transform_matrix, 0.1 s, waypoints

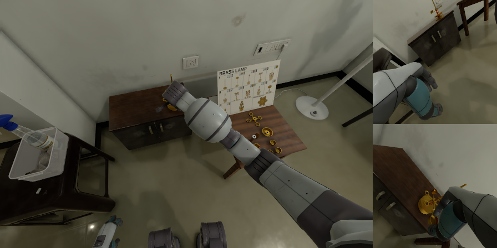R 777 -21 573, 8 -26 -96, 96 28 0, 15, tips 22 33 153, 23 81 155, 9 55 79. L 200 339 336, -1 0 -100, -100 0 1, 45, tips 21 -25 153, 30 -91 154, 6 -91 154. Base. Head -7 58. Camera 246 -8 1214, 52 -6 -85, -12 -99 0
right matrix: -0.269 0.960 0.076 0.777 0.923 0.279 -0.264 -0.021 -0.275 -0.001 -0.962 0.573; gripper: 0.015; thumb: 0.022 0.033 0.153; index: 0.023 0.081 0.155; middle: 0.009 0.055 0.079
left matrix: 0.000 -1.000 -0.008 0.200 -1.000 0.000 0.001 0.339 -0.001 0.008 -1.000 0.336; gripper: 0.045; thumb: 0.021 -0.025 0.153; index: 0.030 -0.091 0.154; middle: 0.006 -0.091 0.154
base: 0.000 0.000 0.000
head: -0.122 1.014

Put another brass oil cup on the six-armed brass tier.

right matrix: -0.288 0.953 0.093 0.805 0.919 0.302 -0.253 -0.001 -0.269 0.013 -0.963 0.569; gripper: 0.000; thumb: 0.023 0.044 0.150; index: 0.025 0.069 0.152
left matrix: 0.006 -1.000 -0.011 0.201 -1.000 -0.006 -0.006 0.340 0.006 0.011 -1.000 0.337; gripper: 0.046
head: -0.119 1.014
